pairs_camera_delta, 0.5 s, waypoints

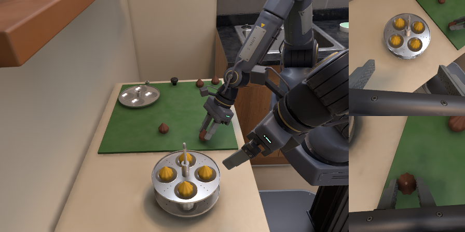R 111 60 963, -41 83 38, -35 -53 78, 32. L 144 61 548, -38 47 79, 65 -47 59, 110. Base. Camera 659, -6 -81 -58

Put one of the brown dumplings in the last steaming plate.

R: position x=-57 y=-68 z=+13 rotation rx=+0.2 ry=+4.5 rz=+3.9 grip=-1 | L: position x=+1 y=+0 z=+0 rotation rx=+0.1 ry=+0.0 rz=+0.0 | base forward=+0 left=+0 turn_left=+0.0
